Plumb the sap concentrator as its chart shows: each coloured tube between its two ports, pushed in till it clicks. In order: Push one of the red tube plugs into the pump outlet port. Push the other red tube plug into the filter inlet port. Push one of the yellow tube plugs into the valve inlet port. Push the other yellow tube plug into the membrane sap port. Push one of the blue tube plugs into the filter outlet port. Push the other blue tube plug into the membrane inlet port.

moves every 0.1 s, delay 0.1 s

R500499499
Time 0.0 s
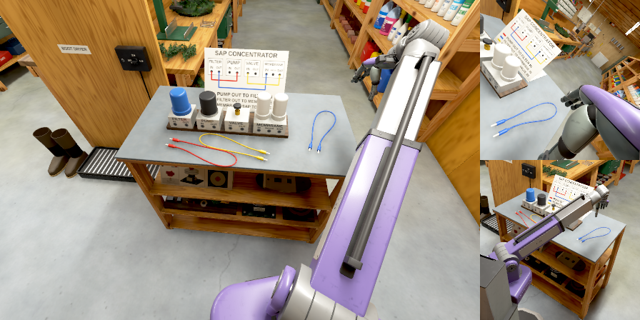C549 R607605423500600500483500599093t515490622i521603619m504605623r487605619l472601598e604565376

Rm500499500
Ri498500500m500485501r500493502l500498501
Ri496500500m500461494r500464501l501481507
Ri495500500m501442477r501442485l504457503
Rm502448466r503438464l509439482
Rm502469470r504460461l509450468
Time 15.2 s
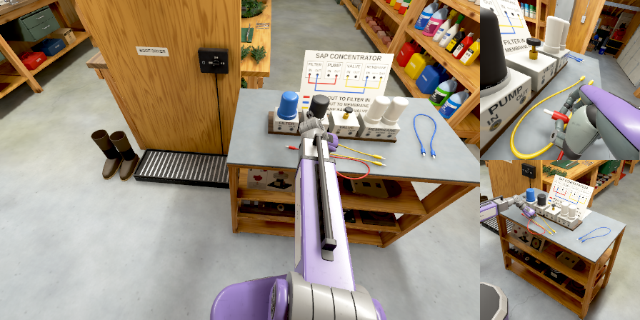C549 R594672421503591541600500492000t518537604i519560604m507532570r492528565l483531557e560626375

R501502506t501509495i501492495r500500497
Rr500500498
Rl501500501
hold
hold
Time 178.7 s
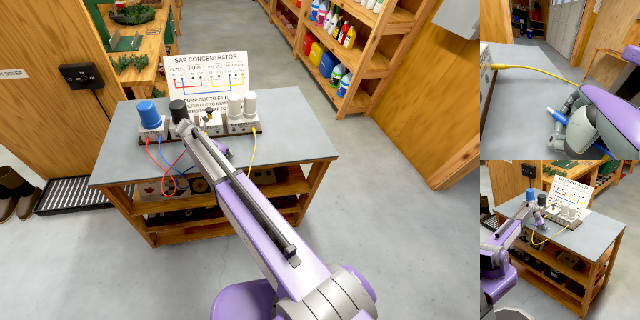C549 R485687418526590535582499443002t518532604i519562605m506536587r491531578l482532570e461640392

Rt500499499i500499499
Rt500503498i500495497m500500499r500499498l501500499
Rt501508496i502491495m500498496r500499496l501499497
Rt501511494i502489493m500498496l502499496
R501496499m500498496r500499496l502499496
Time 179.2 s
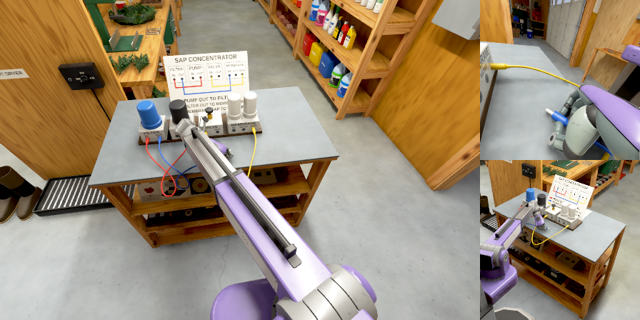C549 R485687418526590535582499443000t518534603i519559604m506535584r492531575l482531567e461640392

R501491499t501512495i502488493m500498496r500499496l502500496
R501484500m500499496r500499496l501499496
R501480500m500499496r500499496l501499496
R501485500m501499496r500499496l501499496
R501493499t502511494m501499496r500499496
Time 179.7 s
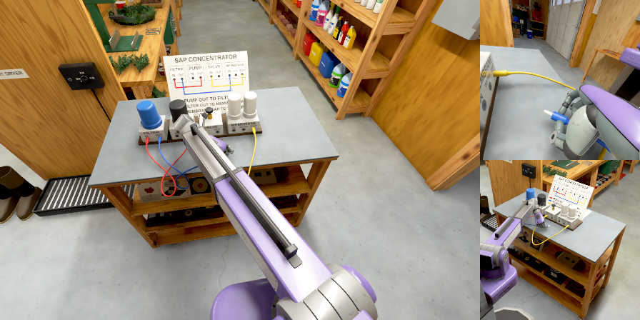C550 R485681416526590535581499442000t517535604i521559604m507532577r492529570l484530560e460635390

Rm500499496r500499496
Rm500499496r500499496l500501499
hold
Rt502510494m500500497r500500496l500501499
hold
hold
Rm500501498r500501497
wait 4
R502498500500498500500t502512492i500485490
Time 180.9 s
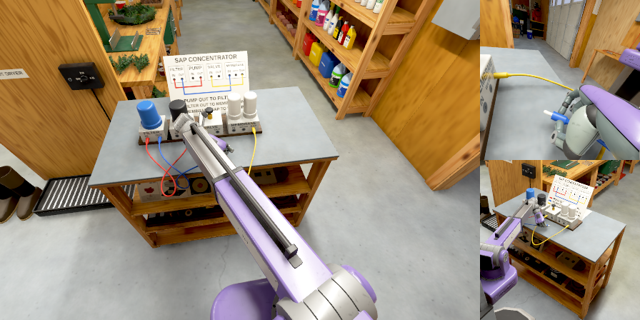C550 R485681415526590535581499442000t517536604i521559604m507533570r492529564l483531557e460635390

R504498501500495500500t503517489i502482486
R507497502499491501500i502481486
R509497503498487501500t503518488i503480485
R512496504498483501500
R513495504498480501500
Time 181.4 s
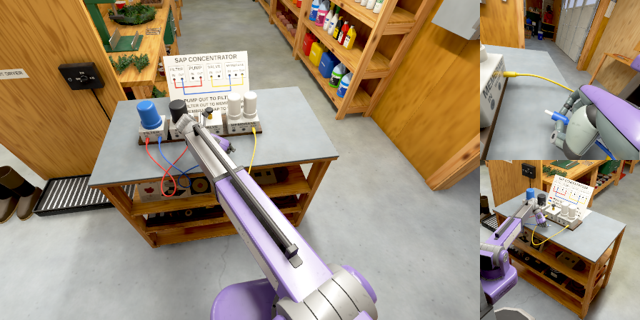C550 R488680417517591537591499460000t517536604i519559604m507533570r492529564l483531557e464634386

R514494504498478501500
R514494505498478501500
R516494506498477501500
R516495506498477501500
R514496507498479501500
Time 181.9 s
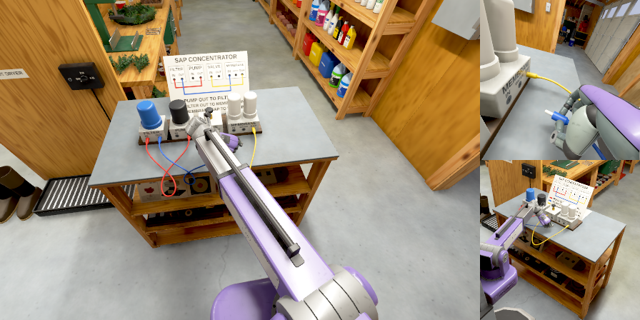C550 R494678420503593537600499493000t517536604i519559604m507533570r492529564l483531557e476631378

R511498509499482500500
R508500511499487500500
R505501511500491500500
R503502509
R501502506500498500500
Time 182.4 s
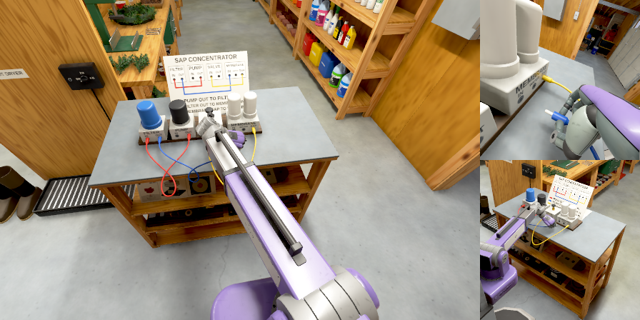C549 R497679428496594535599499514000t517536604i519559604m507533570r492529564l483531557e483631380

R500501503
hold
hold
hold
Rt501518488
hold
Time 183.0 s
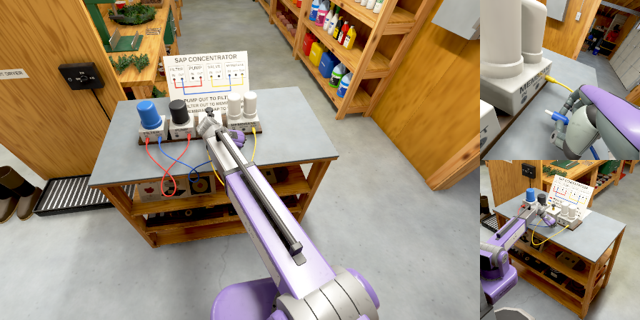C549 R497679428496594535599499515000t517536604i519559604m507533570r492529564l483531557e483631381

hold
hold
R501498504
R500498509
R498497516
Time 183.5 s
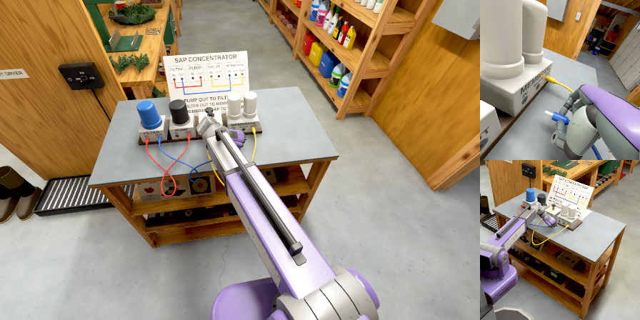C549 R497679430496594535599499515000t516536604i519559604m507533570r492529564l483531557e483631382

R496496521
R496496520
R497497515
R499498510
R500499507
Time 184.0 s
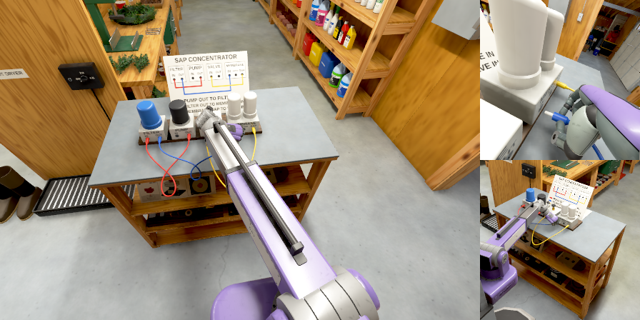C549 R495678438496594534599499515000t515536604i519559604m507533570r492529564l483531557e481630390

R500499506
R501499505
R501500505
R502501504
R502501504500499501500
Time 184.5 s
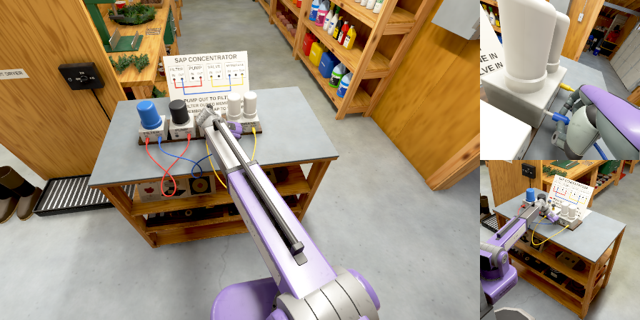C549 R495678441496594535599499515000t515536604i519559604m507533570r492529564l483531557e480631393

R502502504
hold
R500501502500500500500
R500500501
hold
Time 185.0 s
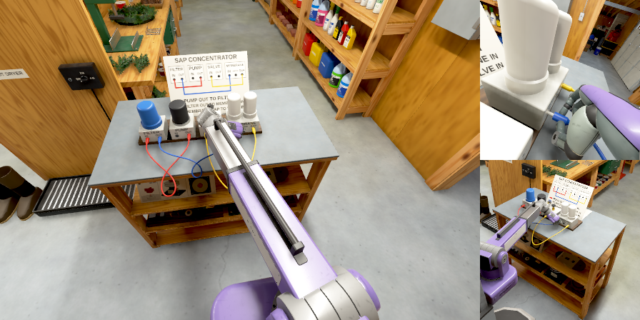C549 R495678442495594535599500515000t515536604i519559604m507533570r492529564l483531557e481631394

hold
R500502504
R499503507499499500500
R499503509
R499501509
R498501510
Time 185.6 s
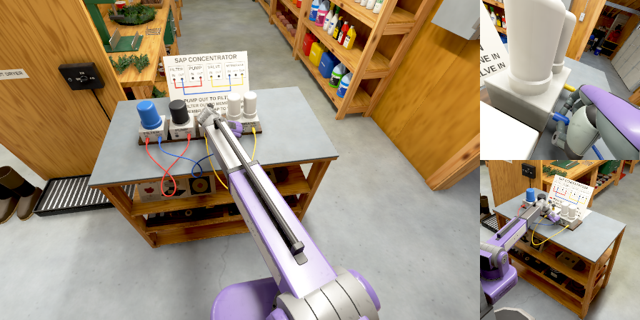C549 R495679444495594535599500515000t514536604i519559604m507533570r492529564l483531557e481631396

R498501511
R498501512t506518488
R498501510
R498501511
R497501511
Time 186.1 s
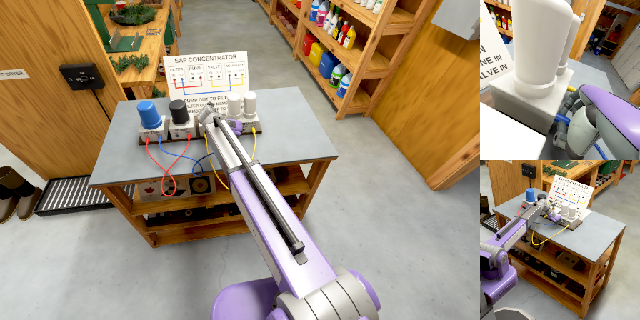C550 R493679445495594535599500516000t512536603i519559604m507533570r492529564l483531557e479632397

hold
R498502508
R499502504
R500502499
R500502497
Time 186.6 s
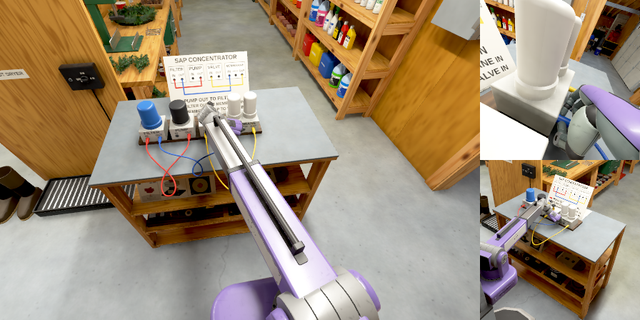C550 R493679445495594535599500516000t513536604i519558603m507533570r492529564l483531557e479631397

R500502496
R500502496
hold
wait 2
R501499499
hold
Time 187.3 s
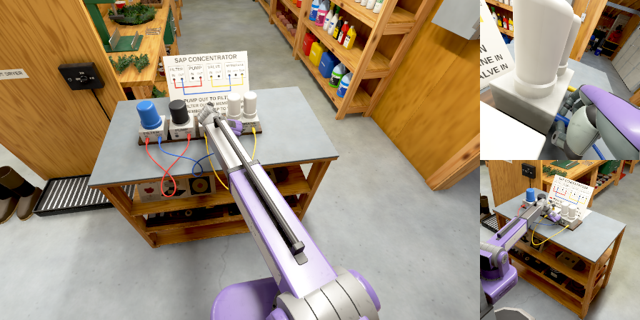C549 R495679445495594534599500516000t515536604i519558603m507533570r492529564l483531557e481631397

hold
hold
R501499499
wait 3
Rt503514491i503487492l501500500
Rt501504498i501496498r500500499l501500500
Rt500499500i500501500r500500501l500500501
Rr500500501l500500501
Rt500499500r499500500
Rt500499500i500501500r500500499
Rt501496501i500503501
Rt501493499i499507501m500500503r500500503l500500502
Rt502492499i499508501m500502509r499501507l500501509
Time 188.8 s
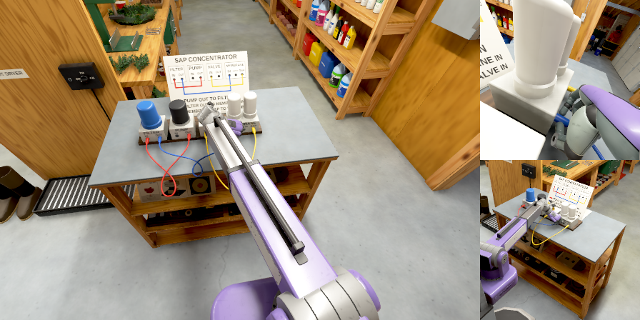C549 R495679445495594534599500516000t515532606i519562604m507533570r493529565l483531557e481631397

Rt502497499i499504501r499501505l499501507
R501498499m500502509r499500503l500500504
R501497497t501500500i499501501m499502508r500501503l500500505
R500494494l500500505
R501488490i500501500m500501505r500501503
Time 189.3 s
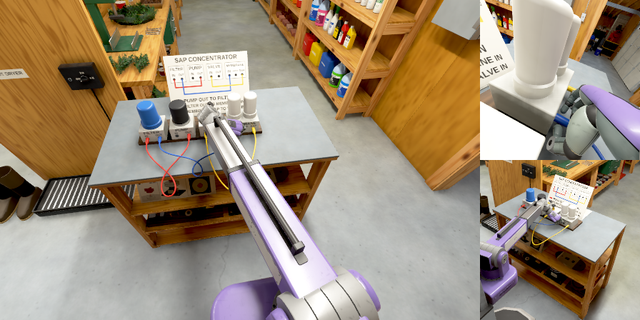C549 R495678445495594534599500516009t517527604i518568605m506535582r492530573l482531565e481630396

R502480485m500501503r499501503
R505473477r499501503l500501502
R506468470l500501502
R507467464l500501502
R507467461
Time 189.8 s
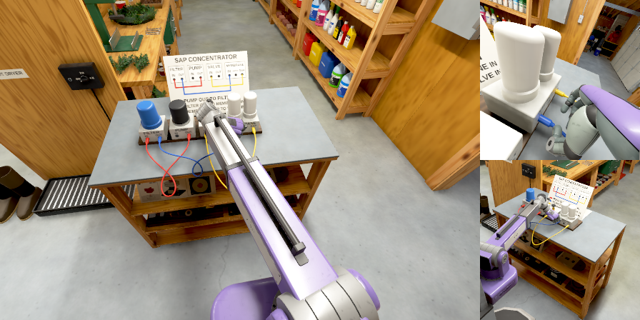C549 R496665433495594534599500516011t517527604i518568605m506536586r491531578l482532570e483620385

R507468459
R508467457
R508467455
R508467455
R507470461
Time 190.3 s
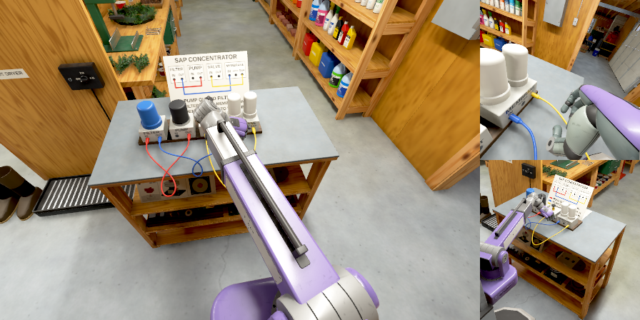C549 R499651414495594535599500516011t517527604i518568605m506536586r491532578l481532570e487607364

R506476469
R505483478
R503489486
R502494493
hold
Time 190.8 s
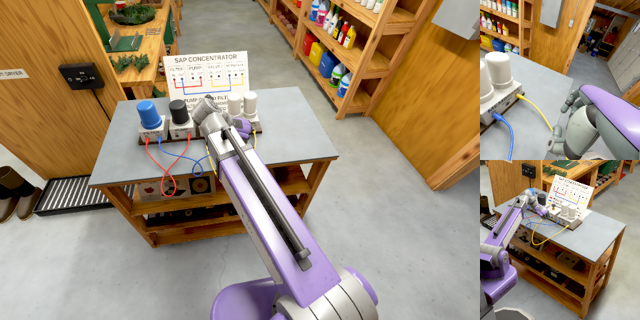C549 R501642402495594534599500516011t517527604i518568605m506536586r491532578l481532570e489601355

hold
hold
hold
hold
hold
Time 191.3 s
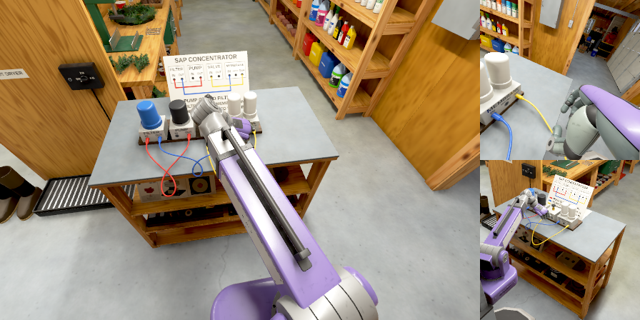C549 R501642402495594534599500516011t517527604i518568605m506536586r491532578l481532570e489601355

hold
hold
hold
hold
hold
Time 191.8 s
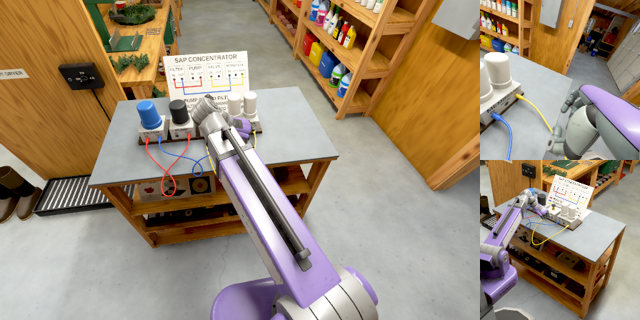C549 R501642402495594534599500516011t517527604i518568605m506536586r491532578l481532570e489601355

done
